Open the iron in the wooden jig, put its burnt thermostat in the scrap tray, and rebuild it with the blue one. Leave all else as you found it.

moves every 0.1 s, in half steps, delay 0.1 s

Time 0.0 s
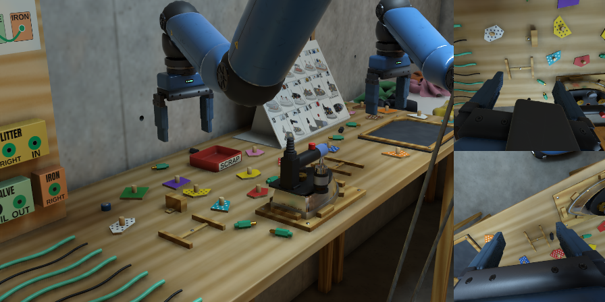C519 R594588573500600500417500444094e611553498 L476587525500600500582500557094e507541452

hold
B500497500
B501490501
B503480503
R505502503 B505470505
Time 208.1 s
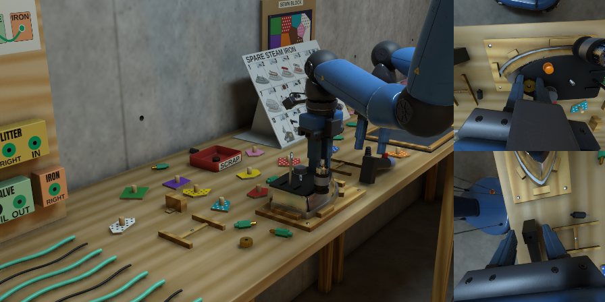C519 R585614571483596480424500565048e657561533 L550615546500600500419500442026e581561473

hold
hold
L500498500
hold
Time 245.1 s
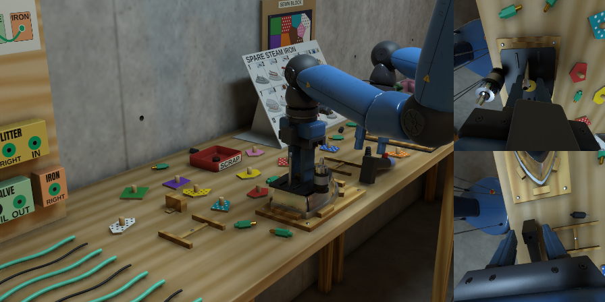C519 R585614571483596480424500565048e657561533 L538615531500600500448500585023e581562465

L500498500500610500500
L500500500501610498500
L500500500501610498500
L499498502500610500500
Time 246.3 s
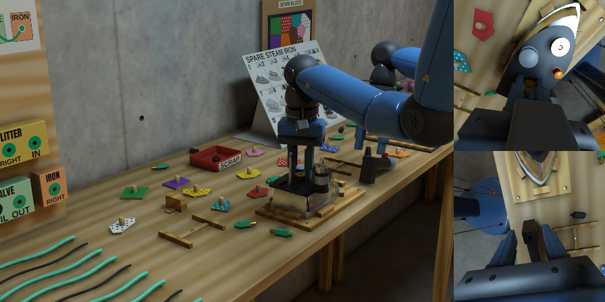C519 R585614571483596480424500565048e657561533 L537615531500600500592500462023e581562465

L500498500500610500500
L502498501500610500500
L502498501500610500500
L500498500501610498500
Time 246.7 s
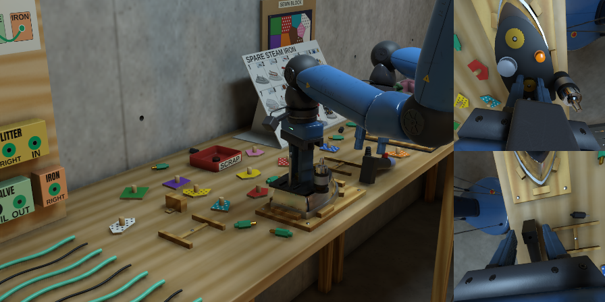C519 R585614571483596480424500565048e657561533 L537615531500600500533500406023e581562465

L500500500501612498504
L500500500500610500500
L500500500500602500510
L500498500500564500509
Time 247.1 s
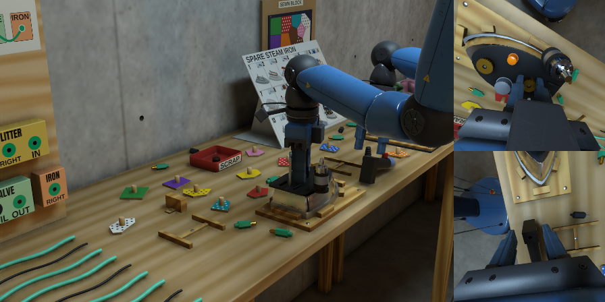C519 R585614571483596480424500565048e657561533 L538615531500600500452500412022e581562465

hold
L500500500500504500500
hold
hold
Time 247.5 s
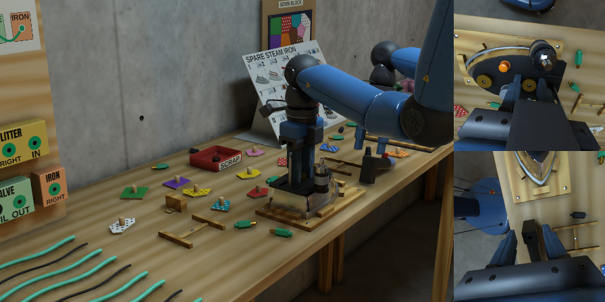C519 R585614571483596480424500565048e657561533 L537615531500600500429500430031e581562465

hold
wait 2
L500500500500456500500
L500500500500414500500
L500498500500400500500
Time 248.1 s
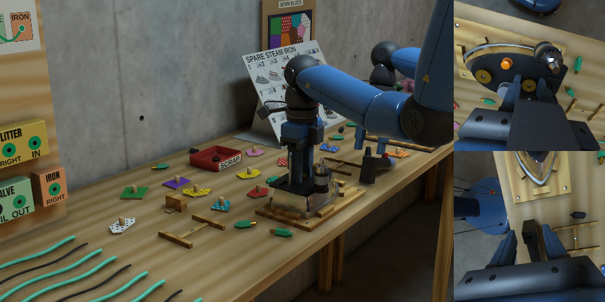C519 R585614571483596480424500565048e657561533 L537615531500600500447500415031e581562465

L500498500500400500500
L500500500500400500500
L501500498500400500500
L501500498500400500500
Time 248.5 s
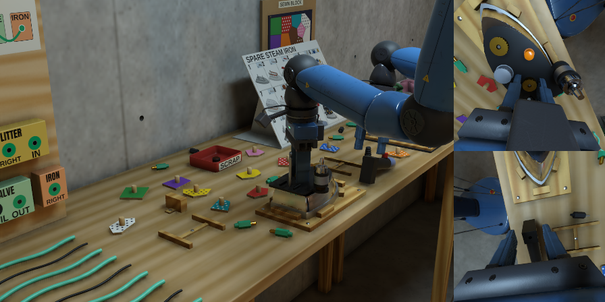C519 R585614571483596480424500565048e657561533 L537615531500600500520500402031e580562465

L500498500499398502500
L500500500499398502500
L502500501500400500500
L502500501500400500500
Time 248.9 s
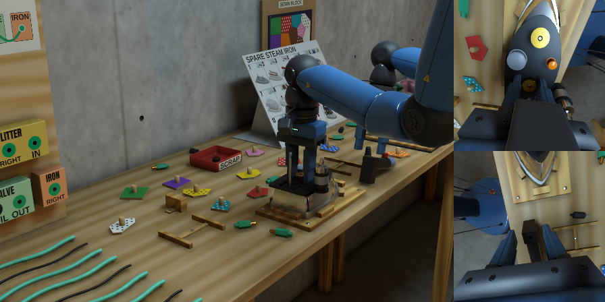C519 R585614571483596480424500565048e657561533 L537615531500600500583500444031e581562465

L500498500500400500500
L500498500500400500500
L500500500498398499500
L500500500498398499500
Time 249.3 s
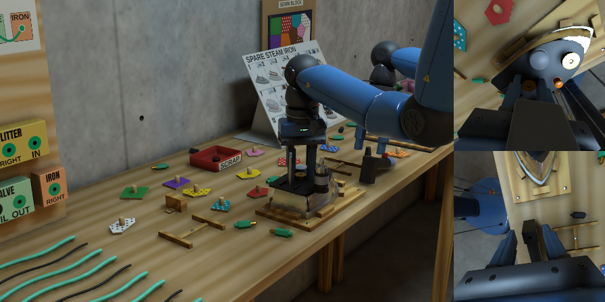C519 R585614571483596480424500565048e657561533 L538615531500600500599500517031e581562465

L500500500500400500500
L501500498500400500500
L501500498500400500500
L500498500499400502500
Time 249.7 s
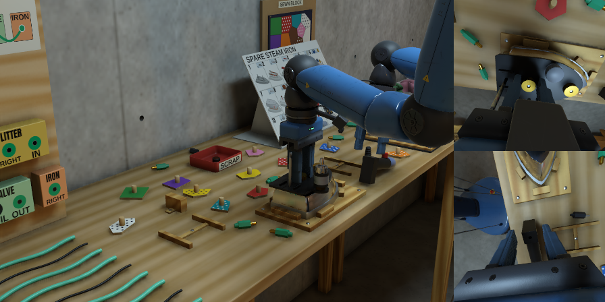C519 R585614571483596480424500565048e657561533 L538615531501600500559500580031e581562465

L500498500499398502500
L500500500500398500500
L500500500500398500484
L500500500500400500500
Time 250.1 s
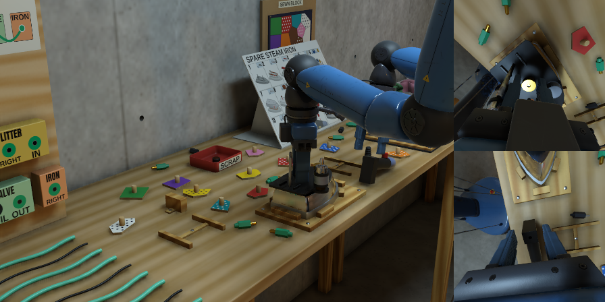C519 R585614571483596480424500565048e657561533 L538615531500600500486500599031e581562465

L500498500500408500500
L501498498500442500500
hold
L500500500500496500500
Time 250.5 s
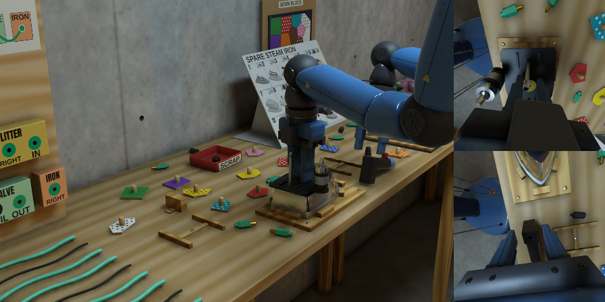C519 R585614571483596480424500565048e657561533 L538615531500600500437500578024e581562465

hold
hold
hold
L500500500500548500500
L500500500500594500500
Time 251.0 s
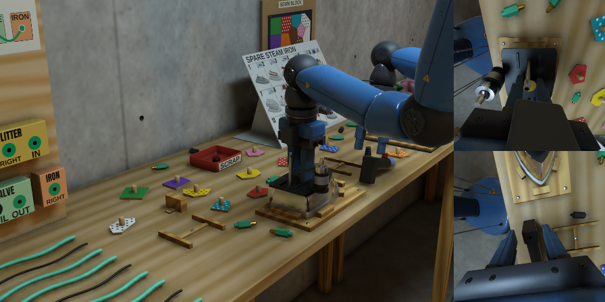C519 R585614571483596480424500565048e657561533 L538615531501600500436500577024e581562465

L500500500500610500500
L500500500500610500500
L500500500501610498500
L500500500501610498500
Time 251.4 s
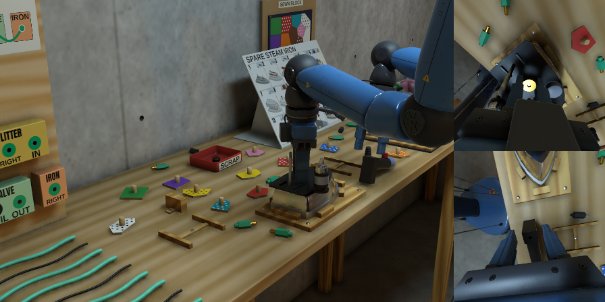C519 R585614571483596480424500565048e657561533 L538615531500600500508500600024e581562465

L500500500501610498500
L500500500503610499500
L500500500503610499500
L500500500501610498500
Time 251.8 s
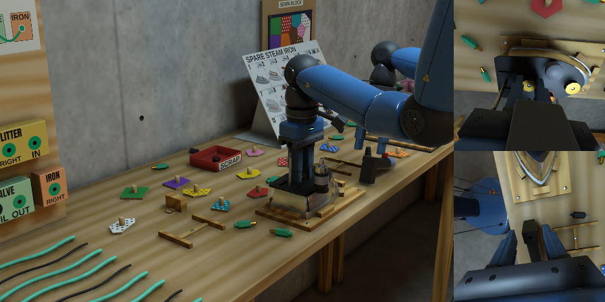C519 R585614571483596480424500565048e657561533 L538615531500600500579500561024e581562465

L500500500501610498500
L500500500501610498500
L500500500501612498500
L500500500501610498500
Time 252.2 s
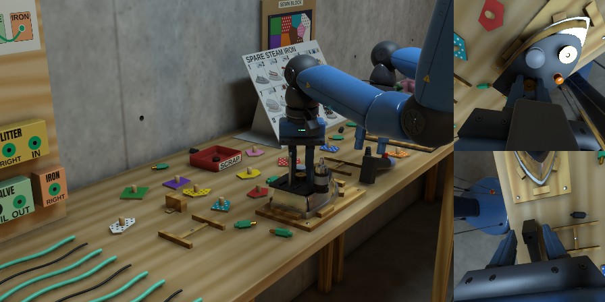C519 R585614571483596480424500565048e657561533 L537615531500600500598500482024e581562465

L502500501500610500500
L502500501500606500500
L500500500501580498500
L500500500500552500500
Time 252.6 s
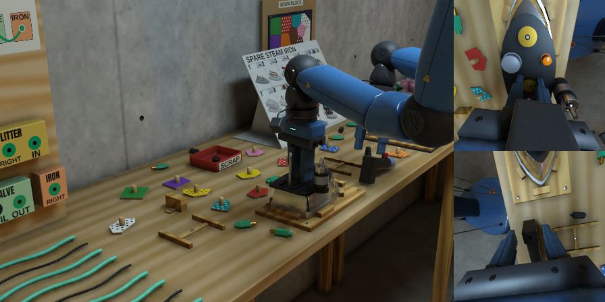C519 R584614571483596480424500565048e657561533 L538615531500600500554500416024e581562465

L500500500500540500500
L500500500500538500490
L500500500500536500500
L500500500500538500500
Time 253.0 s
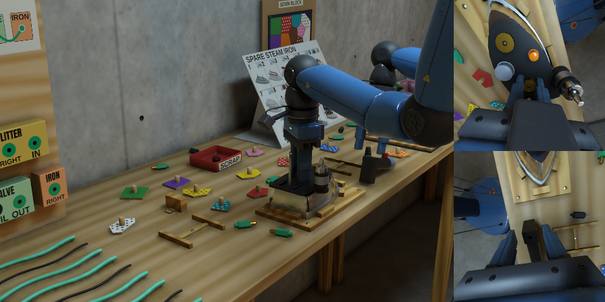C519 R585614571483596480424500565048e657561533 L538615531500600500522500402022e581562465

L500500500500490500500
hold
hold
hold
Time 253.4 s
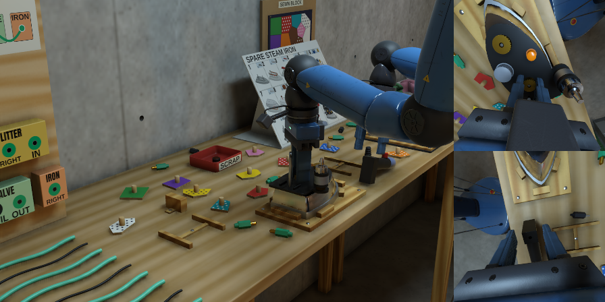C519 R585614571483596480424500565048e657561533 L538615531500600500519500402022e581562465

hold
R500506500500500500497 L500500500500498500510
R499514497 L500498500
R499526497500498500500 L500490500
R499536497 L500478500
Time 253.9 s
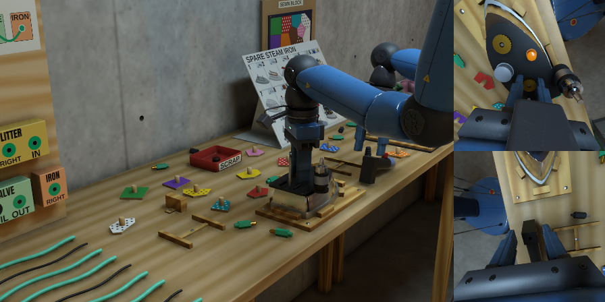C519 R584615571483596480424500565048e657561532 L538615531500600500519500402032e581562465

R499544497 L498464503
R501550498 L491452510
R500548500 L479454520
R500540500 L467464528
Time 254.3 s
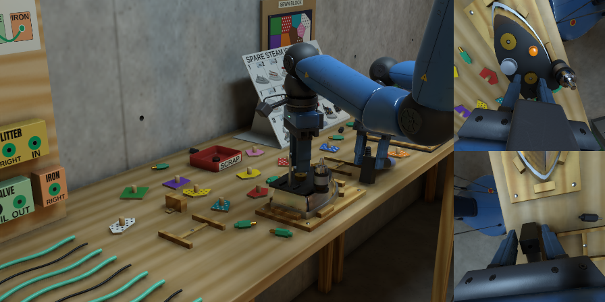C519 R584625570483596479424500564045e656561533 L537608532500600500520500402032e579562467

R500526500 L447480522
R499516502500500500460 L430492508
R499508502500500500460 L419496481
R500502500500500500460 L413498461
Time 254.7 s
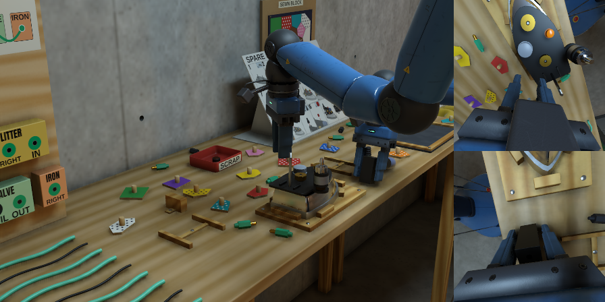C519 R584632571483596479424501564045e656561533 L526603537500600500520500402032e572559474

L411498450
L413498446
R501498498502500501490 L412500448
R500498500502500501490 L414500449499500502540
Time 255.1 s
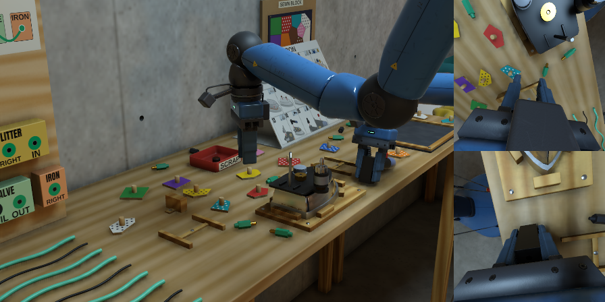C519 R584632570483596479424501564034e655561533 L506602527501600500520500402032e564557474

R500500500500500500490 L419498452499500502540
L429498459500500500540
L450500471500500500540
L469500482501500503540
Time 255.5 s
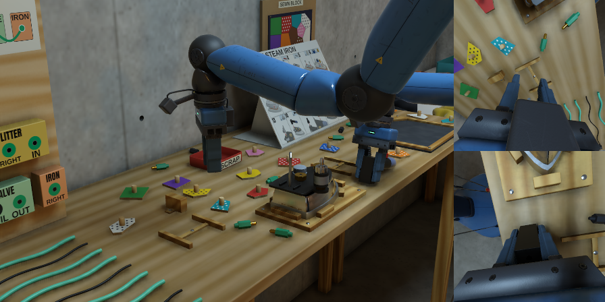C519 R584632570483596480424500565034e656561533 L488602517501600500520500402043e554553474

L487498491501500503536
hold
hold
hold
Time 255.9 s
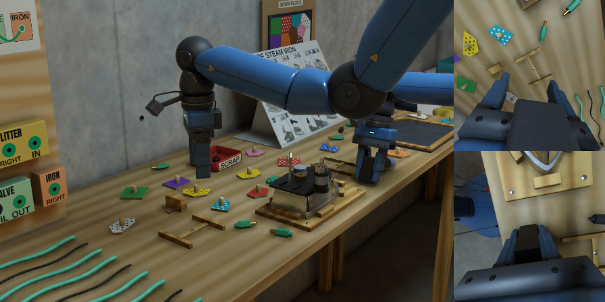C519 R584632570483596480424500564034e656561533 L484602514500600500520500402072e552552473

hold
hold
hold
hold
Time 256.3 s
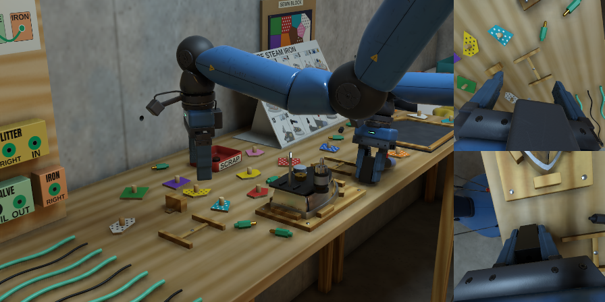C519 R584632570483596480424500565034e656561533 L484602514500600500520500402094e552552473

R500488500
R500474500
R495456497501500498500
R488442489
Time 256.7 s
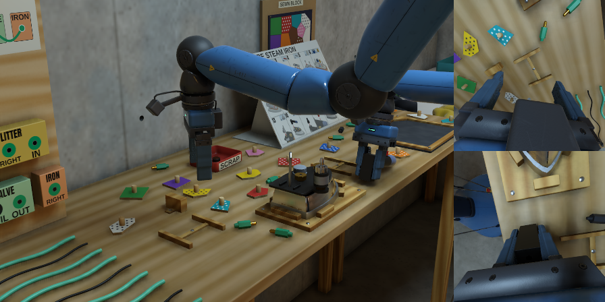C519 R584630570483596480424500565034e656561533 L484602514500600500520500402094e552552473

R475432476502500497500
R463430465505500496500
R451430455506498494500
R441432448507498493500
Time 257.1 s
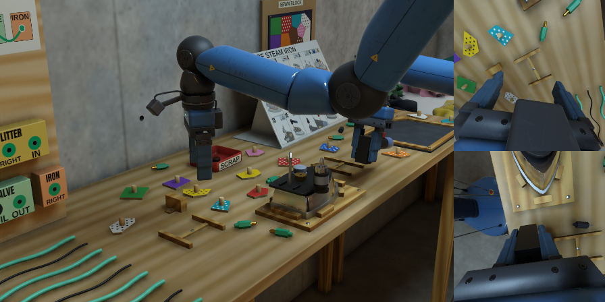C519 R579616566485597482424500565034e654561532 L484602514500600500520500402094e552552473

R439432444507498493500
R439432444506498494500
R439438444506500494500
R435446442509500494500
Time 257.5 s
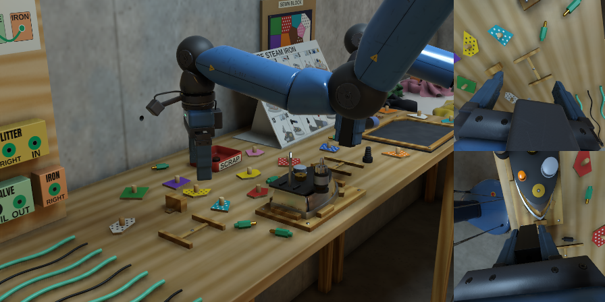C519 R566601554490599487423500564034e644558531 L484602514500600500520500402094e552552473

R430462439509498494500
R428478435507498493500
R425488432506500494500
R423494431508500496500
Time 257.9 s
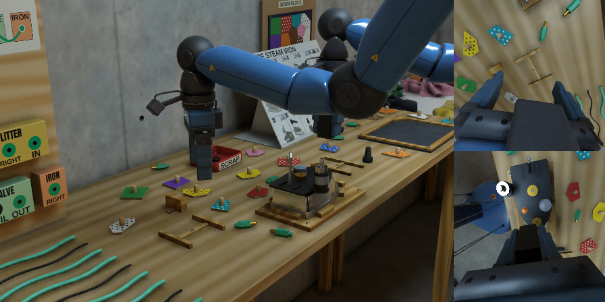C519 R551592541495600493422501563034e630552528 L484602514500600500520500402094e552552473

R428498435506500494500
R440498443505498496500
R461498462504498498500
R484498484
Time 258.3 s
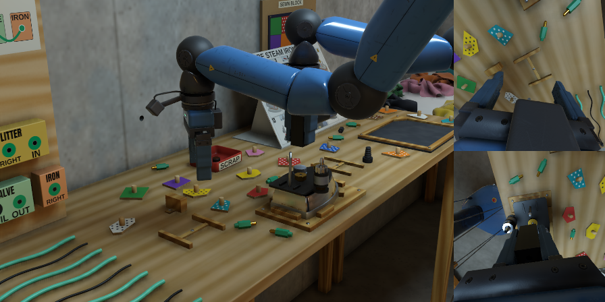C519 R535592527500600498422501563034e615542523 L484602514500600500520500402094e552552473

hold
hold
hold
hold
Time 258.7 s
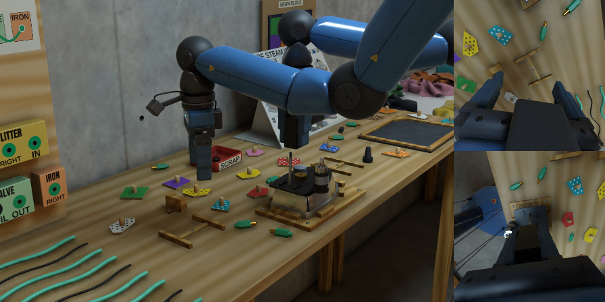C519 R533592525500600499422501563034e612541522 L484602514500600500520500402094e552552473

hold
hold
hold
hold
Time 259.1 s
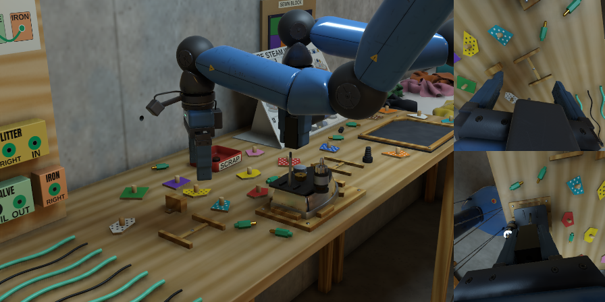C519 R533592525500600499422501563034e612541522 L484602514500600500520500402094e552552473

R502498501
hold
hold
hold
L501500488
